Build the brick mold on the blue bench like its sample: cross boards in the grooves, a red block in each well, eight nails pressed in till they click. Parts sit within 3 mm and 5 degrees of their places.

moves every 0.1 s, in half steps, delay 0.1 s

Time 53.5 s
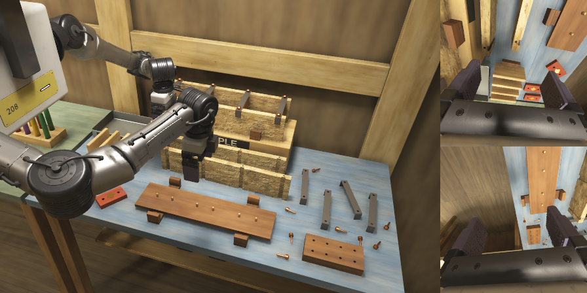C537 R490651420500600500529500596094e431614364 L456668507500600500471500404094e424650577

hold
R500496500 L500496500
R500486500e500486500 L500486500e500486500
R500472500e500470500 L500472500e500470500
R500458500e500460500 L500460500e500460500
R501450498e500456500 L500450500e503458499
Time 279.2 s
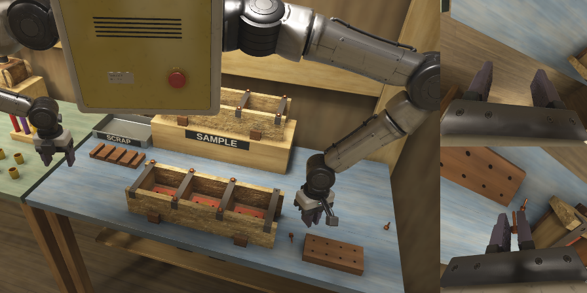C537 R567696416500600500409500459014e612581412 L379681458500600500600500500061e315587437

R411472493545468527500e489506470
R413474492544468528500e487512467
R418478492538470525500e489514472
R438488493528476520500e489516478
R463504498518486514500e490518485
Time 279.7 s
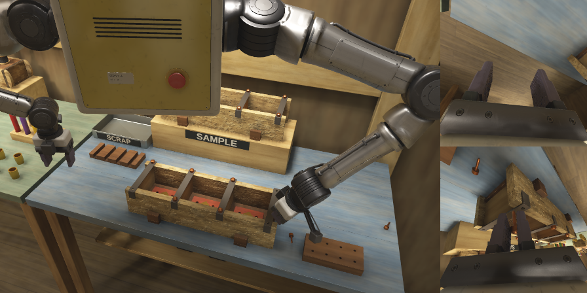C537 R545689414472590533423500436014e609584405 L379681458500600500600500500061e315587437

R483510499509492508500e495514494
R493506501
hold
hold
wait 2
R501506502
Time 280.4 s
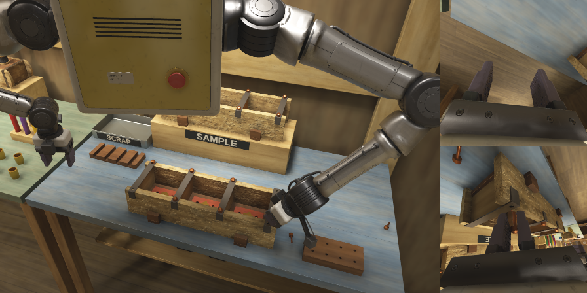C537 R541691413466587537427500432014e608587402 L379681458500600500600500500061e315587437

R503510503500502500500e500508506
R503514503e499512508
R501514502e498512504
R500514500e498512504
R500512500e500510506
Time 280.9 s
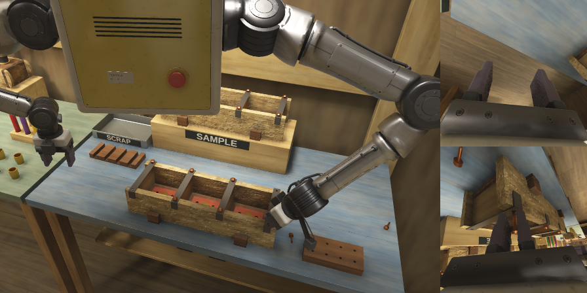C537 R541694414466587537426500433014e607589403 L379681458500600500600500500061e315587437

R501512502e498512507
R500510500e500510506
R500506500e500506503
R500504500
hold
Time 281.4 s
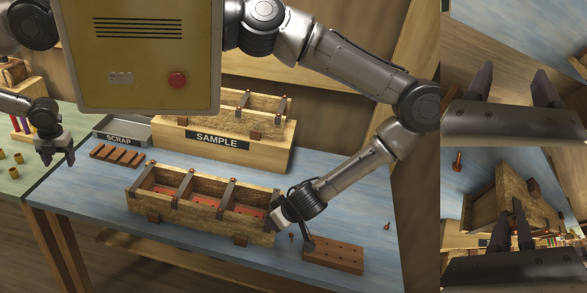C537 R541696414466586537426500432014e607592405 L379681458500600500600500500061e315587437

hold
R500502500500500500510
hold
hold
hold
hold
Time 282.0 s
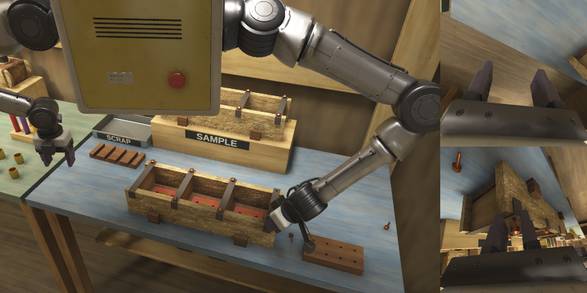C537 R541696414466586537426500432024e607592405 L378681458500600500600500500061e315587437

hold
R500490500
R500474500e512488526
R500464503495500494500e519484539
R498466507484500485500e519486542
R495476504473500476476e512500540
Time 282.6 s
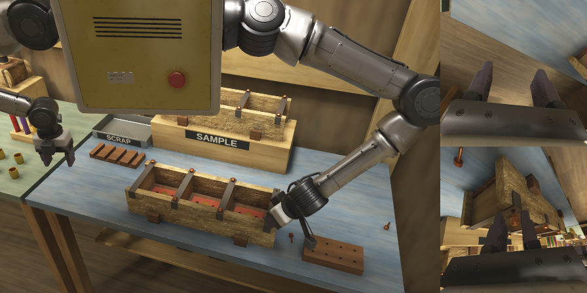C537 R541692414468588536426501433024e609590409 L379681458500600500600500500061e315587437

R495488504465500469500e504514531
R494498505461500465500
R494502502464500468500
R494508500470500475500
R497516500482500486500
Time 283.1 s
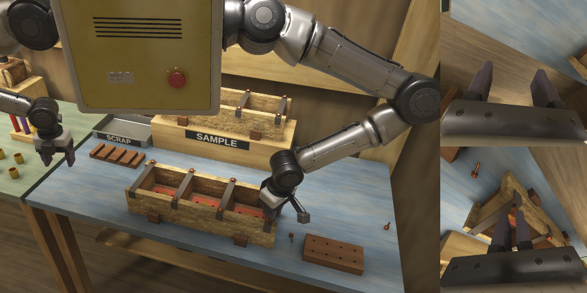C537 R540688415494600508426501433006e609595416 L378681458500600500600500500061e315587437

R498524501
R502526499
R500524500
R501522502
R501524502
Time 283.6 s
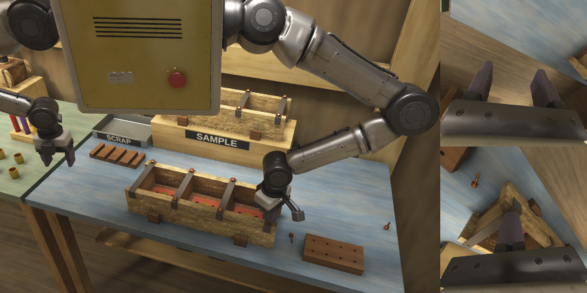C537 R540694415500600500426500433000e607601414 L379681458500600500600500500061e315587437

R500526500
R500524500
hold
hold
R501506502
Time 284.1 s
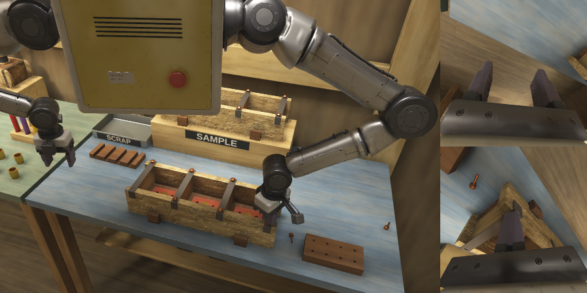C537 R540696415500600500426500432000e606602414 L379681458500600500600500500061e315587437

R506490500499498498500
R527476503495488494500
R553472506491478489527
R584490511487464482500
R605512514482454476500
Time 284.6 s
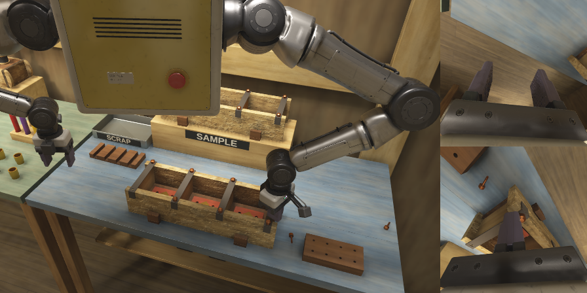C537 R546692416504600496432500426000e609597418 L379681458500600500600500500061e315587437

R615522516482450470500
R616524517484450469500
R618524519488450468500
R616522520491450468500
R616522520495450467500
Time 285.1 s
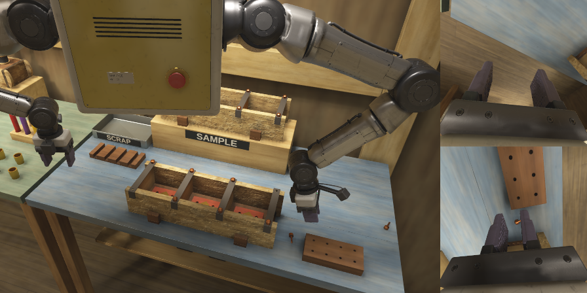C537 R576697421533594490472500404027e612591426 L379681458500600500600500500061e315587437

R616522523497450466500
R615520524501450465500
R613520526505450466500
R612520524508448466500
R610520526509450468500
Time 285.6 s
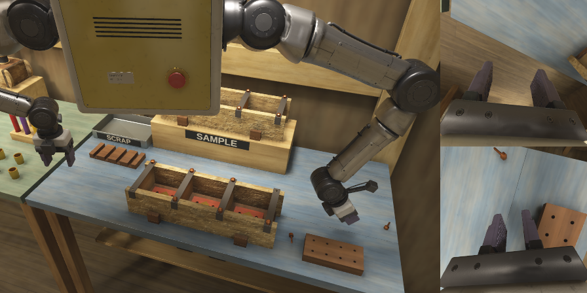C537 R608703427561578512519500402027e612592426 L378681458500600500600500500061e315587437

R609520524513450470500
R605520525517450471500
R591522521517456477500
R571524517514466482500
R545524511509478489500
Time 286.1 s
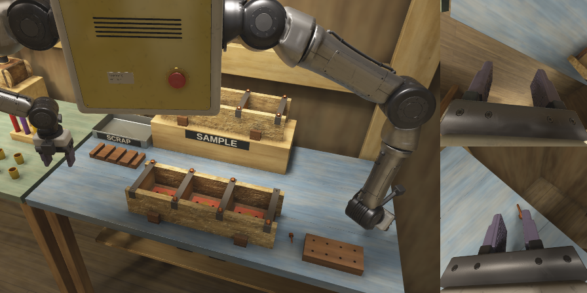C537 R637708434566556550560500420027e608601422 L379681458500600500600500500061e315587437

R520522504505488496500
hold
R500504500
hold
hold
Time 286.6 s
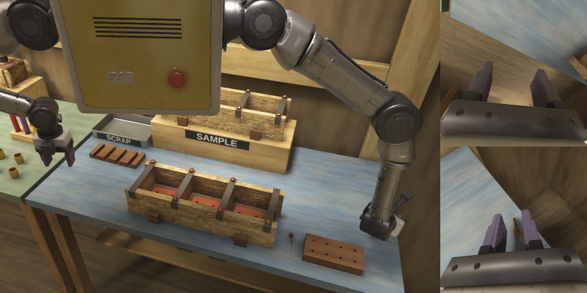C537 R643712435563550559569500427027e604609420 L379681458500600500600500500061e315587437

hold
hold
hold
R499502498
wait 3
R500502503502492499500
R500508506502486499500
